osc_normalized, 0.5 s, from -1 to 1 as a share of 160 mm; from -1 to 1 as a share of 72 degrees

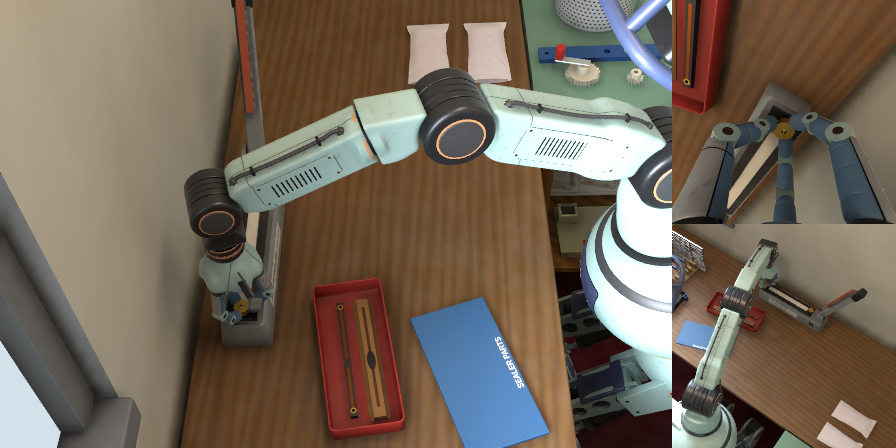R 607 199 87, 0 0 -100, 100 8 0, 18, tips 0 -17 146, 16 7 146, -14 10 146. Base. Camera 287 1017 1317, 12 -62 -77, -99 -9 -8

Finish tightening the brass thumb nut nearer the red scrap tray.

[-0.004, -0.004, 0.005, -0.001, 0.001, -0.634, 0.96, 0.000, 0.006, 0.000, -0.017, 0.031, -0.004, -0.007, -0.027, -0.006, 0.000, 0.000, 0.000]
